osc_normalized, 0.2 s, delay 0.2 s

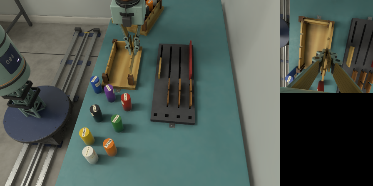R 798 14 106, 0 0 -100, 100 2 0, 6. Camera 968 -684 775, -13 56 -82, 99 14 -5

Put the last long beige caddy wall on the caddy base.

[0.000, 0.000, -0.023, 0.000, 0.000, 0.000, 1.00]
